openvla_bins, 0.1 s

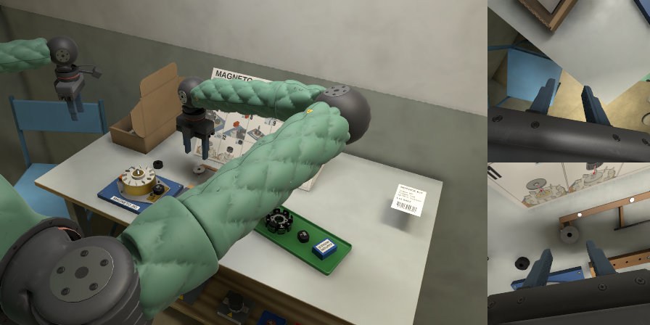R -149 -33 1284, -2 81 59, 86 32 -40, 56. L -541 -162 1325, -2 81 59, 1 59 -81, 44. Base. Camera 818, 2 -80 -59

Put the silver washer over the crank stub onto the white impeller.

129 131 130 128 127 126 130 128 128 128 128 128 128 103 128 128 128
